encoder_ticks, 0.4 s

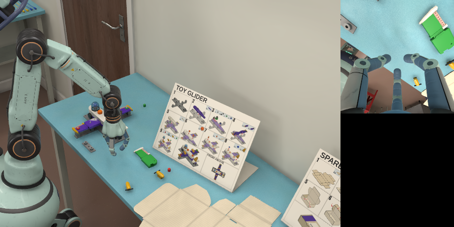R joints 23 -3 132 8 41 48, 281 -118 80, 0 1 -100, 24 -97 -1, 32, tips 0 -24 147, 21 12 147, -21 12 147. Torso joints 157. Base. Camera -445 -1431 1300, 50 65 -57, 80 -61 0
2308,2014,3549,2134,2512,2591,32,0,-24,147,21,12,147,-21,12,147,157,0,0,2048

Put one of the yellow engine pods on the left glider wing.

2507,2096,3510,2177,2495,2655,32,0,-24,147,21,12,147,-21,12,147,157,0,0,2048
